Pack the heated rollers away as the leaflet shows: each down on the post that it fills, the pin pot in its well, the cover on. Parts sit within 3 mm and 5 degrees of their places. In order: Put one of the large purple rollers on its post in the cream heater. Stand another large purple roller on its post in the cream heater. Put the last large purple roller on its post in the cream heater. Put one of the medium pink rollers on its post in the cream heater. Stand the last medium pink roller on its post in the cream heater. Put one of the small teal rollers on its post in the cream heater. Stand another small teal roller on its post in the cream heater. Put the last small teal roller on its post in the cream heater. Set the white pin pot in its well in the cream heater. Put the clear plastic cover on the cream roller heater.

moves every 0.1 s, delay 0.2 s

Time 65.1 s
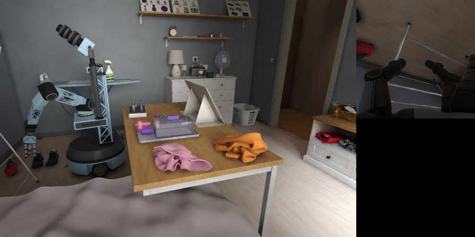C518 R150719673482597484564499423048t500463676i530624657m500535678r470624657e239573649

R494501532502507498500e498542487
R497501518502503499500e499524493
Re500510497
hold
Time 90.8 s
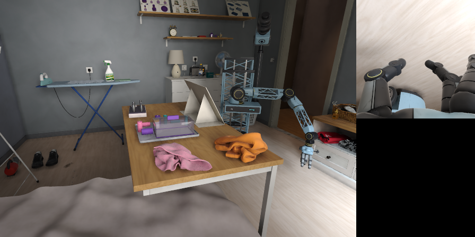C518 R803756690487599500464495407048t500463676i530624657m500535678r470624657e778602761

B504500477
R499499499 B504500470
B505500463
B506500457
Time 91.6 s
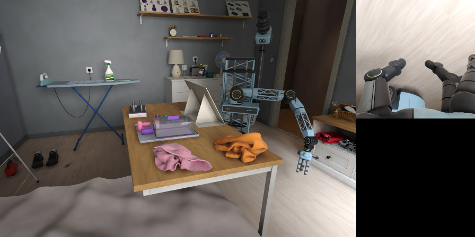C518 R782756661487599502448495414048t500463676i530624657m500535678r470624657e771602738

B510499429
B511499425
B511499421
B512499418
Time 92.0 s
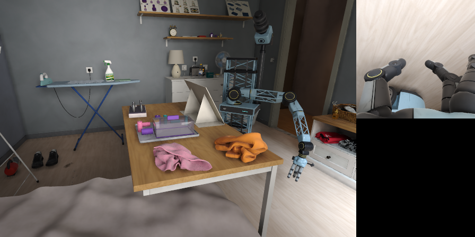C518 R754756636487599505433495426048t500463676i530624657m500535678r470624657e758602714

R499500500 B512499417
B512499415
B512499414
B512499414
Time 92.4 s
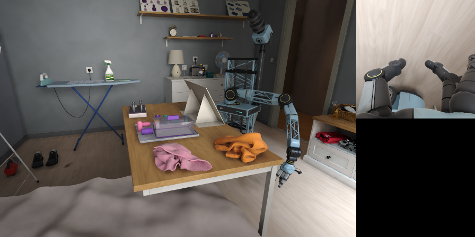C518 R714756613489599507418495443048t500463676i530624657m500535678r470624657e737602688

B512499414
B512499415
B512499417
B512499421
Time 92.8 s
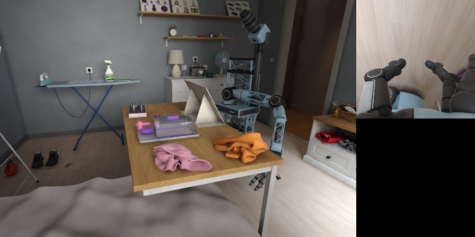C518 R669756599491599510407495464048t500463676i530624657m500535678r470624657e709602667

B511499424
B510499428
B509499432
B509499437
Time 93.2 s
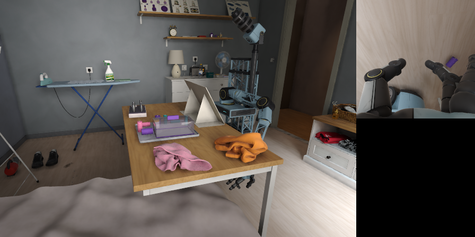C518 R626756596493599512401495485048t500463676i530624657m500535678r470624657e679602654

R501499500 B508499442
B507499448
B506499455
B505499462
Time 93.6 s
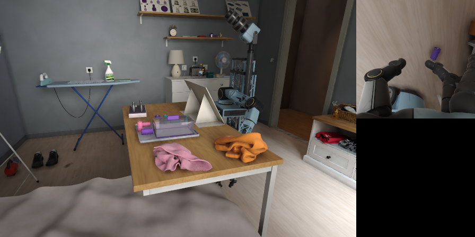C518 R592756601495599512400495502048t500463676i530624657m500535678r470624657e653602648

B504499469
R501500499 B503499476
B502499483
R502500499 B501499491
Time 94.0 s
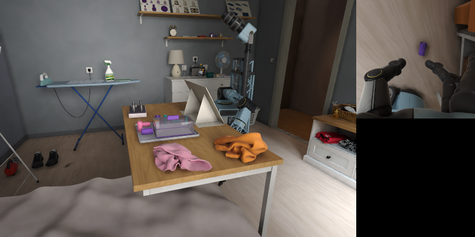C518 R574756606497599513401495512048t500463676i530624657m500535678r470624657e638602647

hold
hold
hold
R500501500 B500500500
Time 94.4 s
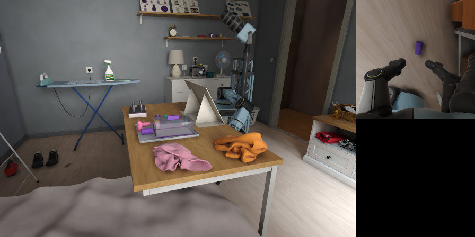C518 R570756607497599513401495515048t500463676i530624657m500535678r470624657e634602647

R500506500e499505500
R500514500e499513500
R500522500e500522500
R500526500e500527500
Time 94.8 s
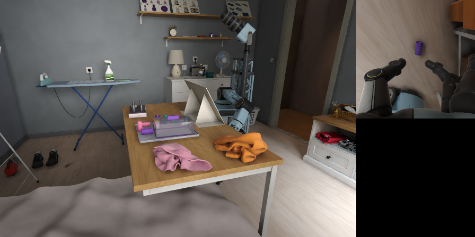C518 R570758607497599513401495515048t500463676i530624657m500535678r470624657e633603647

R500527500e500527500
R500525500e500525500
R500524500e500524500
R500522500e500522500
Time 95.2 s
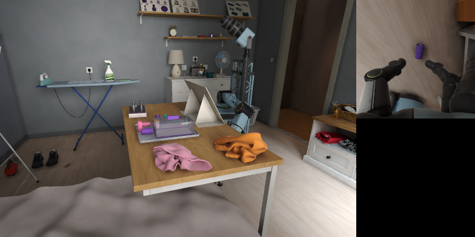C518 R570768607497599513401495514048t500463676i530624657m500535678r470624657e633613647

R500516500e500516499
Re501508500
hold
hold
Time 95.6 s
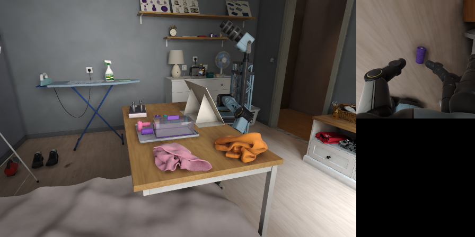C518 R570776607497599513401495514048t500463676i530624657m500535678r470624657e633622647

hold
hold
R499501500
R496505502500501500500
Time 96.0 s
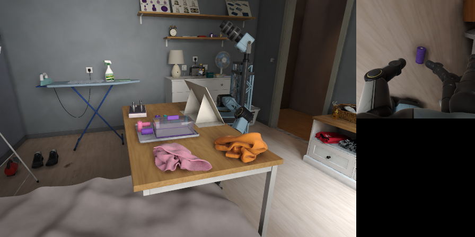C518 R570776607497599513401495515048t500463676i530624657m500535678r470624657e634622647

R493511504
R491517504501502500500
R491522504
R490526504501502500500
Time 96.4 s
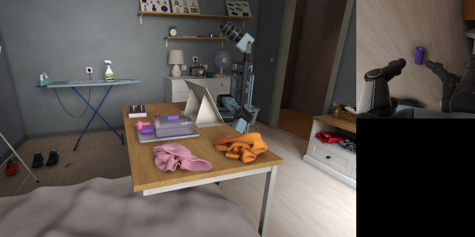C518 R568779608497599513401495516048t500463676i530624657m500535678r470624657e632624647

R491527504
R492527504500502500500
R495525503
R497522501
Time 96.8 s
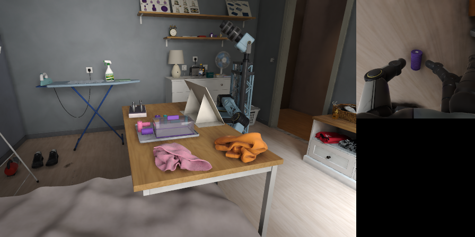C518 R564789609497599515402495518048t500463676i530624657m500535678r470624657e627633647

R499518500
R500513500
R500509500
hold
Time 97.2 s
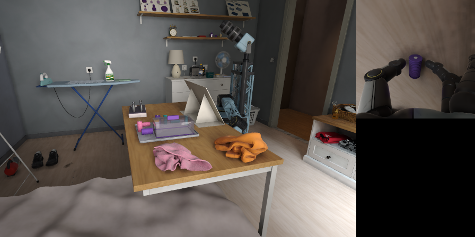C518 R563797610498599515402495519048t500463676i530624657m500535678r470624657e624642648

hold
hold
hold
hold
hold
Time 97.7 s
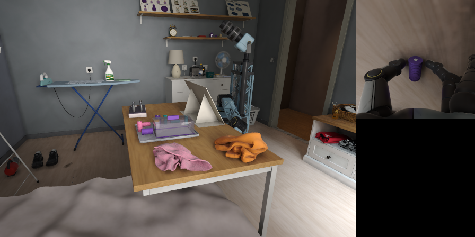C518 R563799610497599515402495519048t500463676i530624657m500535678r470624657e623644649

hold
R501499500
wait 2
R500500500
hold
Rt500502500m500498500
Rt500505500m500494500
Rt500509500m500491500
Rt500511500m500494500
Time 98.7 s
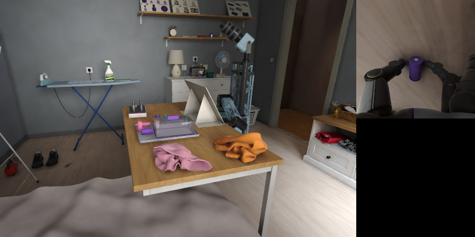C518 R564799610497599515402495519048t500463676i530624657m500534678r470624657e624643649

Rt500505500m500494500
Rt500501500m500498499
Rt500504498i500497503m500489496r500497503
Rt500509497i500494505m500482494r500493506
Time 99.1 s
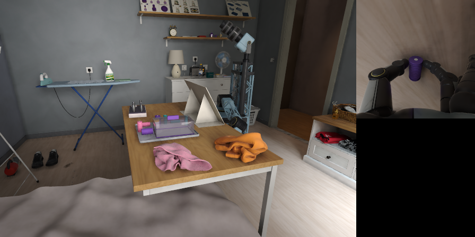C518 R564799610497599515402495519034t500471676i530624657m500528679r470624657e624643649

R500499500t500513496i500493506m500479493r500493506
R500494500t500513496i500492506r500492506
R500487500t500514495i500492506r500492506
R500474499i500492506r500492506
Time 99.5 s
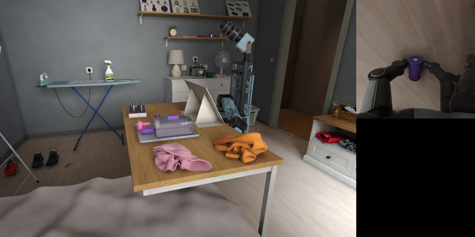C518 R564799610497599515402495519031t500471676i530619661m500525677r470619662e624643649

R500464500i500492505r500492505
R500451500i500492505m500480493r500492505
R500444500t500513496i500492505r500492505e515454497
R500439499i500492505r500492505
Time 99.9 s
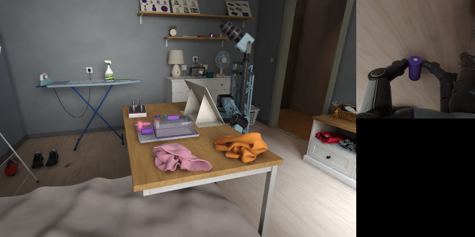C518 R564790610497599514402495519031t500472675i530610668m500526678r470610669e626635647

R500440500i500492504
R499445500
R500453500i500495502
R500466500
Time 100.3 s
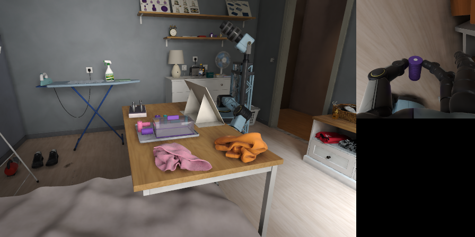C518 R564770610497599514402495519031t500472675i530602673m500526678r470601674e631615647

R500477500
R500489501
hold
R500499500
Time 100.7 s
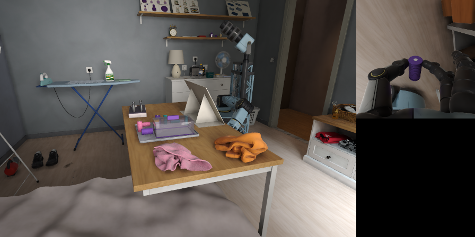C518 R564753610497599514402495519031t500472675i530596676m500526678r470599675e634604648

hold
hold
B500500501
B500500505
B500500512
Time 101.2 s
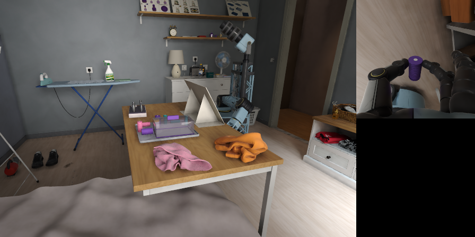C518 R564751610497599515402495519031t500472675i530596676m500526678r470599675e634603648

B500500519
B500500525
R501499500 B500500530
B500500537
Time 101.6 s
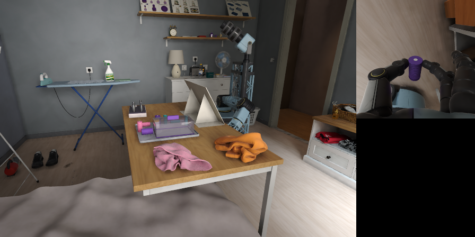C518 R567751608497599514402495517031t500472675i530596676m500526678r470599675e637603648

R501500499 B500500543
B500500548
R501500500 B500500553
B500500559
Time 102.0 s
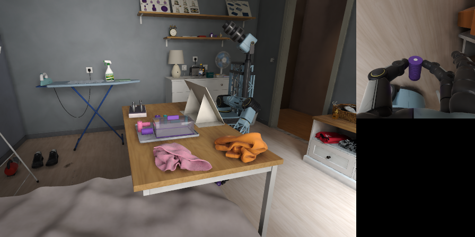C518 R585751602496599514400495506031t500472675i530596676m500526678r470599675e649603649

B500500564
B500500568
B500500571
B501500575
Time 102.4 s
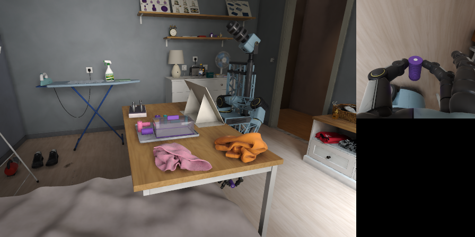C518 R609752597494599513400495493031t500472675i530596676m500526678r470599675e669603653

R501499500 B501500579
B500500582
B500500584
B500500585
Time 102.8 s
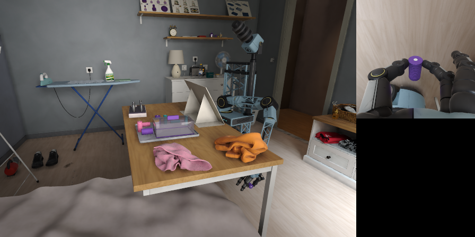C518 R644752595491599512404495473031t500472675i530596676m500526678r470599675e692603662

B500500587
B500500588
B500500588
B500500588
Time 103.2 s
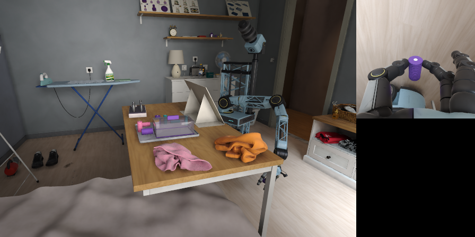C518 R690751603488599509414495449031t500472675i530596676m500526678r470599675e717603679

B500500588
B501500587
B501500585
B500500583
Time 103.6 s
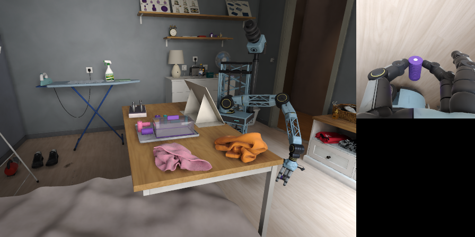C518 R730751622486599506429495429031t500472675i530596676m500526678r470599675e737603701

B500500581
B500500578
B500500575
B500500571
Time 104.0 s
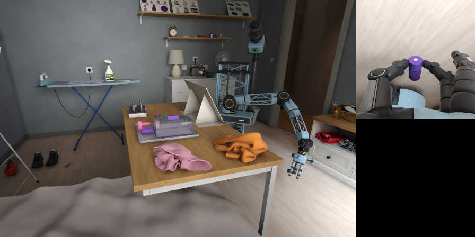C518 R762751648485599503448495415031t500472675i530596676m500526678r470599675e751603727

B500500567
B500500563
R499500499 B500500558
B500500553
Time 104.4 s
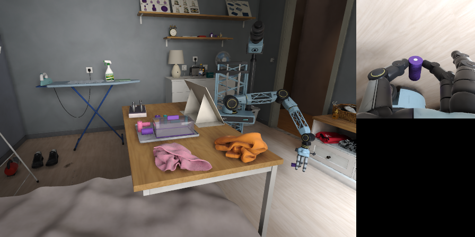C518 R784751675485599500466495406031t500472675i530596676m500526678r470599675e757603751

B500500547
B500500542
B500500535
R500499499 B500500529
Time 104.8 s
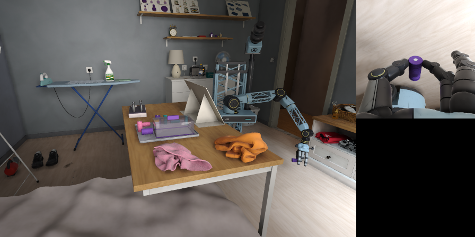C518 R797752699485599498480495402031t500472675i530596676m500526678r470599675e759603769

B500500523
B500500517
R499500499 B500500511
B501500505
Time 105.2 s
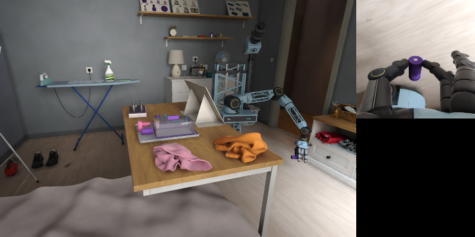C518 R803751713486599496489495401031t500472675i530596676m500526678r470599675e759603780

B505500501
B513500499
B522500499
B531500500
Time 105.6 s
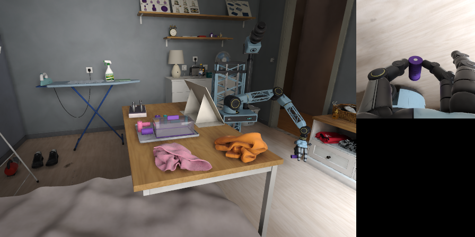C518 R804752716486599496491495401031t500472675i530596676m500526678r470599675e759603781

B540500501
B548500501
B555500501
B561500501
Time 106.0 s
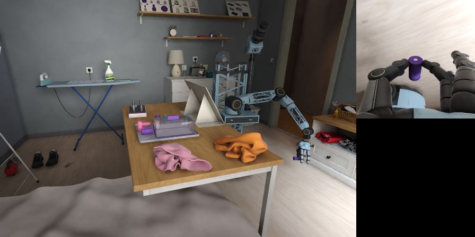C518 R805751704486599496491495401031t500472675i530596676m500526678r470599675e760603770

B566500500
B571500500
B574500500
B576500500
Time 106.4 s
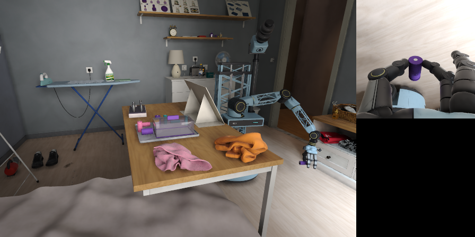C518 R807752680486599496491495401031t500472675i530596676m500526678r470599675e763603746

B577500500
B577500500
B576500500
B573500500
